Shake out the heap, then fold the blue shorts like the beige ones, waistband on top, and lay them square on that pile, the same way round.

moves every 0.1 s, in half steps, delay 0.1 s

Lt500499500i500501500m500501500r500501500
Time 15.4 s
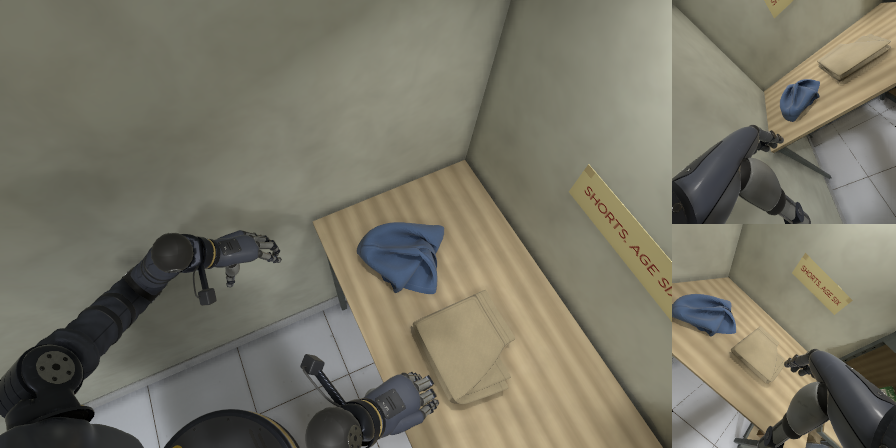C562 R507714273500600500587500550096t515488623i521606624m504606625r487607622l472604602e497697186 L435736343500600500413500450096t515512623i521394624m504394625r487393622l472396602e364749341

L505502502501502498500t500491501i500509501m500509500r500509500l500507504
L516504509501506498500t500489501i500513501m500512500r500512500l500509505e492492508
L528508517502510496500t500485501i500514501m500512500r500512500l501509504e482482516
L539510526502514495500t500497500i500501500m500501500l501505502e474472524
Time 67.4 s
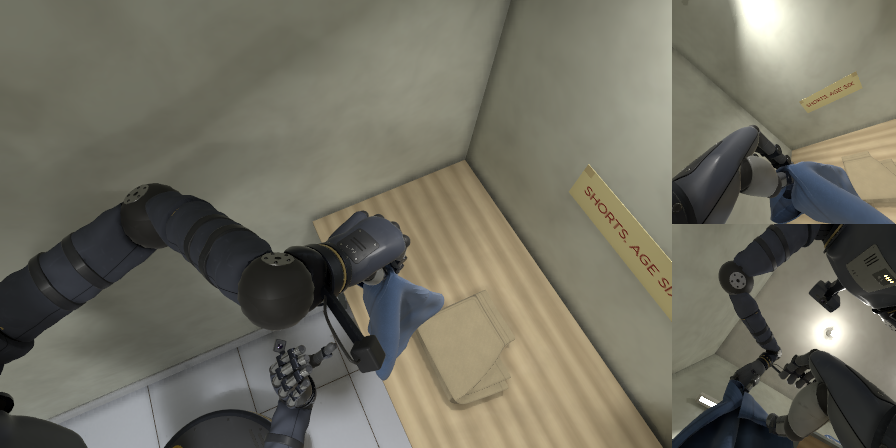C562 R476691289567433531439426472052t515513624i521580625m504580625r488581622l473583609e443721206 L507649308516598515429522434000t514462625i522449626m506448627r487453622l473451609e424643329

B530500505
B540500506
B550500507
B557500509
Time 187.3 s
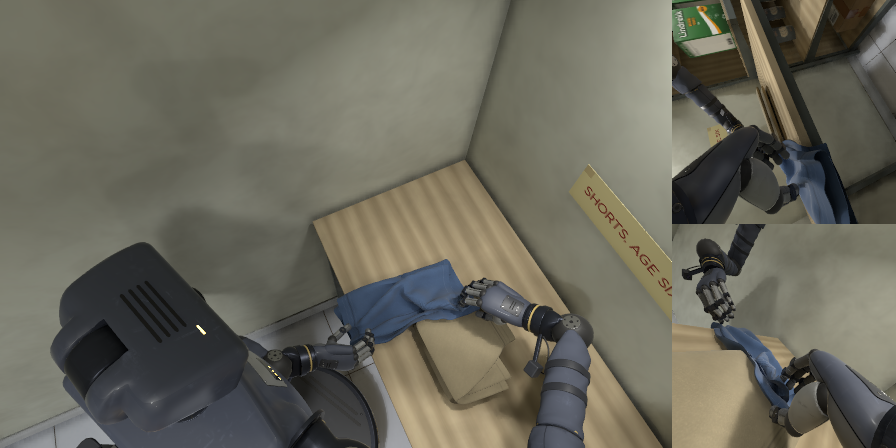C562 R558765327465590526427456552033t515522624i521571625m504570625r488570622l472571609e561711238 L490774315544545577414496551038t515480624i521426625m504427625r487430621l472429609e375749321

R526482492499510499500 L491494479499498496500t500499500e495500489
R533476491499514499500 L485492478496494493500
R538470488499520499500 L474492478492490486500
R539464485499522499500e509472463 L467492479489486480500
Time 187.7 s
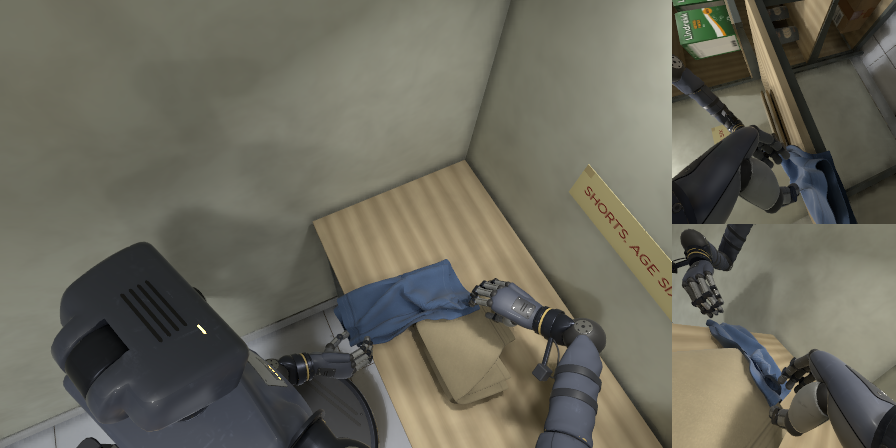C562 R564762325467590527430457558032t515523624i521570625m504570625r488570621l472572610e562709235 L488773310544545578413499550036t515479624i521428626m504428625r487427622l472425609e374750318

R534464484499524499500 L461492485486484477500
R529466487499524499500 L462494492485482476500
R521476491499520499500 L469496499486484477500
R516484493499514499500 L477496502489486480500
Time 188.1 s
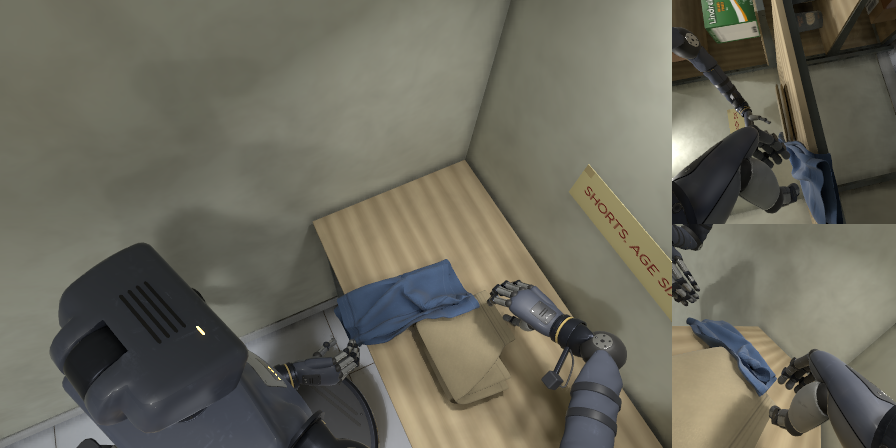C562 R572754322473591531441459569032t515523624i521570625m504570625r488570621l472572610e564703227 L481771307542546578409517539036t515479624i521428626m504428625r487427622l472425609e365747312

R509492495 L487498504493492487500
R501496499500502500500
R500500500
hold
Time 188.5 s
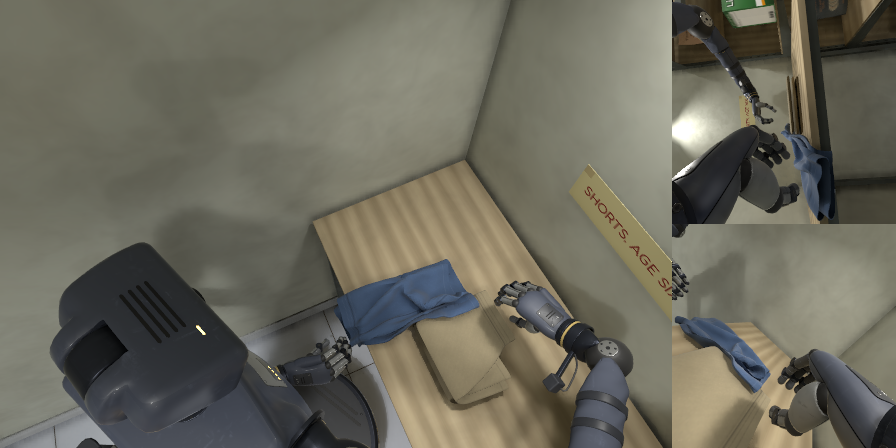C562 R574752321476591532445459573032t515523624i521570625m504570625r488570621l472572610e564701224 L477771308542547578410528532036t515479624i521428626m504428625r487427622l472425609e362745311

hold
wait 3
R491502511499500499500t500494500i500506500m500506500r500507500l500507500
R483502522496502498500t500486500i500515500m500514500r500513500l500515500
R469504537496504498500t500478500i500522500m500521500r500521500l500521498
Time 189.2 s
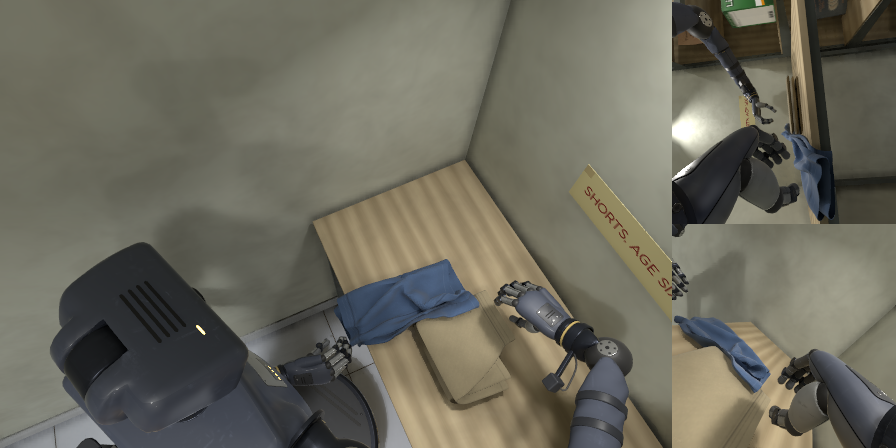C562 R573752322476592532445460573034t515523624i521571625m504571625r488572622l472573610e564702224 L478771308542546578409528532036t515479624i521428626m504428625r487427622l472425609e362745311

R462506547496504496500t500479500i500520500m500519500r500520500l500518496
R456508553494506494500m500513500
R456506550492510494500e505496523
R457504544490516496500e507488516
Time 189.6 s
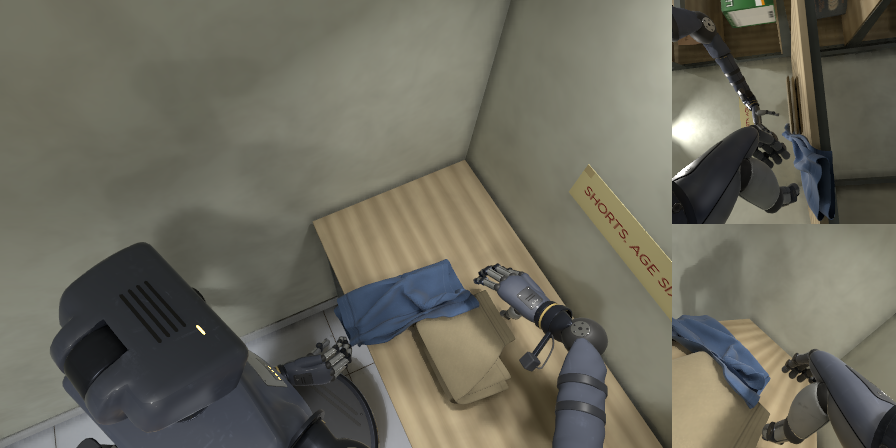C562 R566754331479593529447464577080t515499625i521595625m504594626r487595622l472594607e564703228 L478771308542546578409528532036t515479624i521428626m504428625r487427622l472425609e362745311

R460504536490522496500
R460506530490526496500
R463504527489528494500
R463502525487526495500
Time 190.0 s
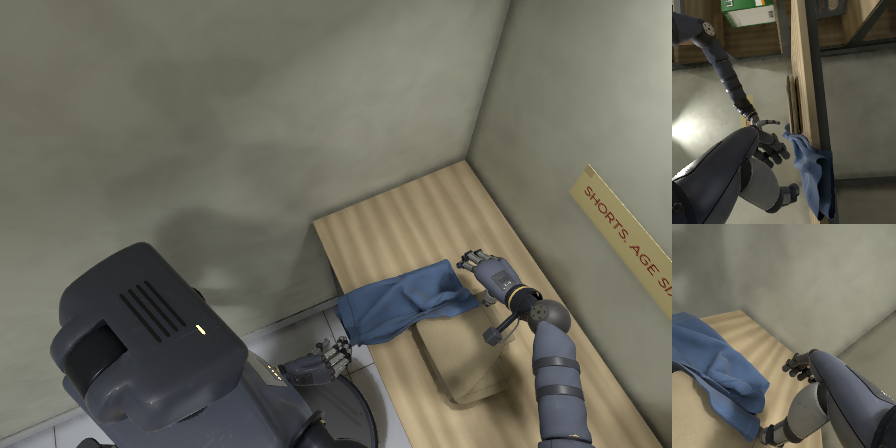C562 R558755339487596524458472586083t515497624i521596625m504596626r488596622l473593608e565701231 L478771308542546578409528532036t515479624i521428626m504428625r487427622l472425609e362745311

R463502522489526497500
R464504518489526497500
R467504515490526496500
R469502513490528496500
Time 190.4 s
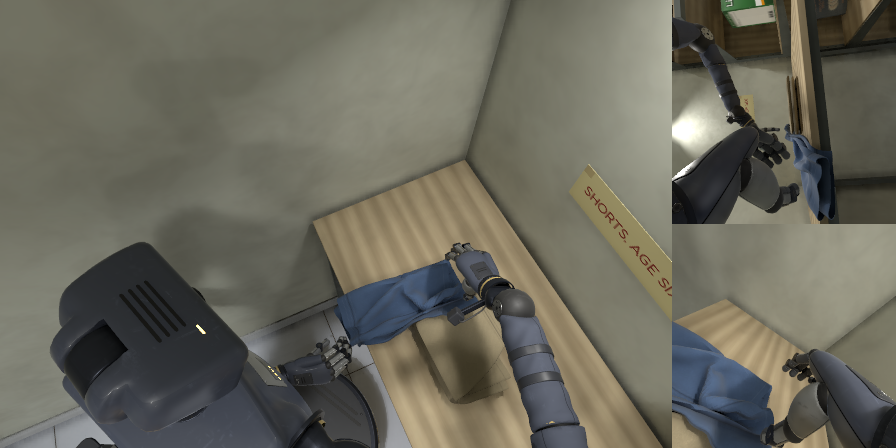C562 R550756344494598517474482595083t515497624i521596625m504596626r488596622l473593608e567697235 L478771308542546578409528532036t515479624i521428626m504428625r487427622l472425609e362745311

R471502511489528497500
R472504508492528497500
R473504506496530498500e494518517
R472502505497530500500
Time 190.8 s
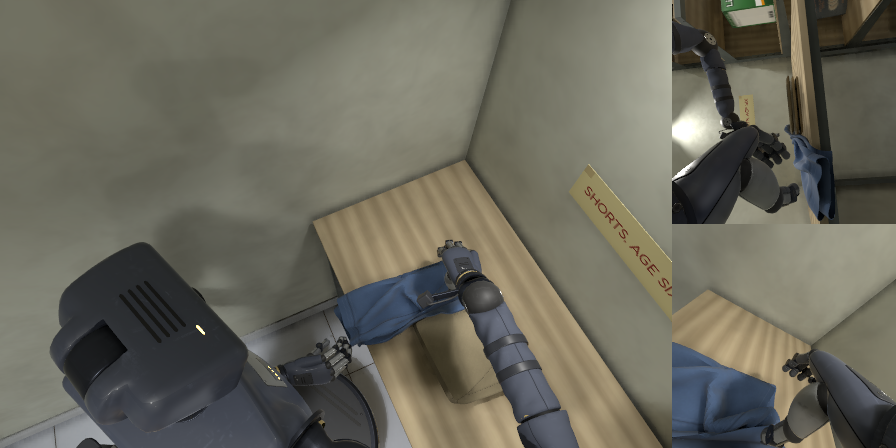C562 R544757346499599511494489599083t515497624i521596625m504596626r488596622l473593608e566699240 L478771308542546578409528532036t515479624i521428626m504428625r487427622l472425609e362745311

R472502502497528500500
R470502501497528500500
R475502499496528501500
R477502499497526500500
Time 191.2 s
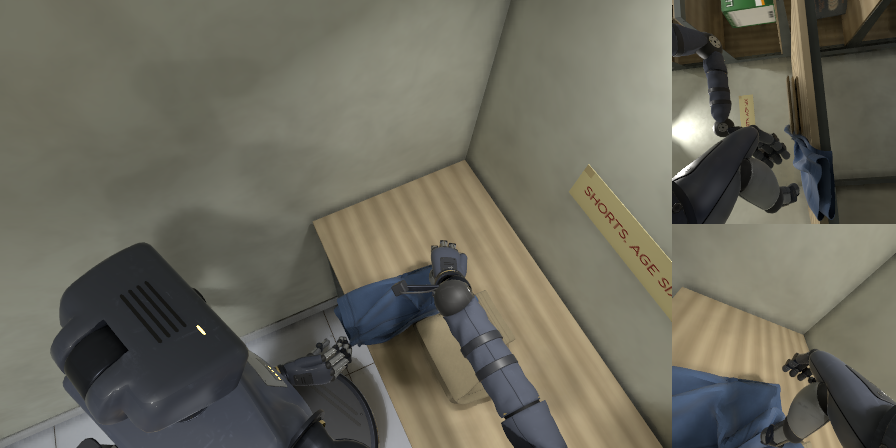C562 R538757346501600509515491598083t515497624i521596625m504596626r488596622l473593608e564704243 L478771308542546578409528532036t515479624i521428626m504428625r487427622l472425609e362745311

R480502497497524500500
R485500495497518500500
R490500496497512500500
hold
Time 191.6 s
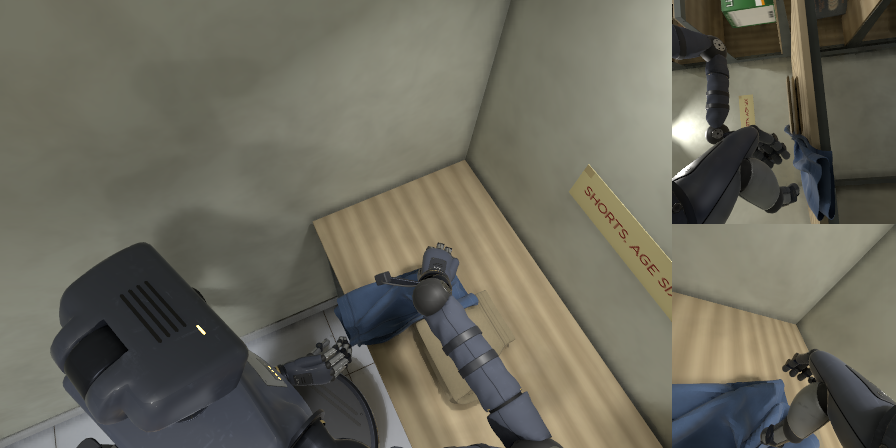C562 R534758346502600507532493595083t515497624i521596625m504596626r488596622l473593608e562709247 L478771308542546578409528532036t515479624i521428626m504428625r487427622l472425609e362745311

R497500500
hold
R500500500
B499500500
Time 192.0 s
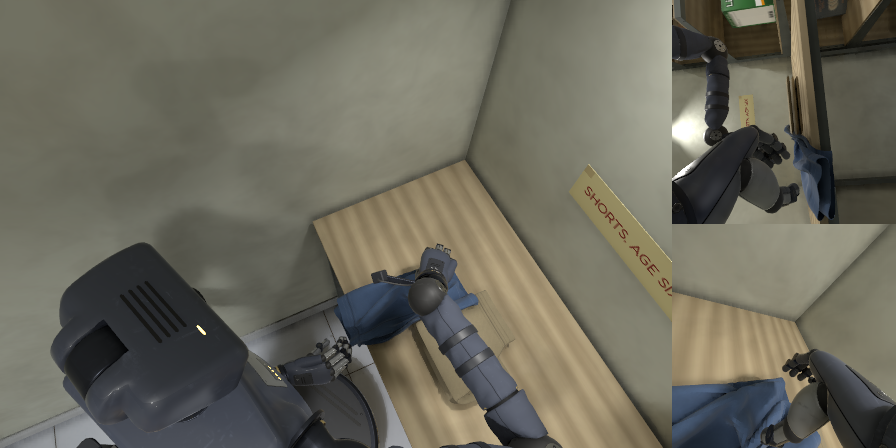C562 R533758345502600506534494594083t515497624i521596625m504596626r488596622l473593608e562709247 L478771308542546578409528532036t515479624i521428626m504428625r487427622l472425609e362745311

B491500500
B477500500
B462500500
B451500500
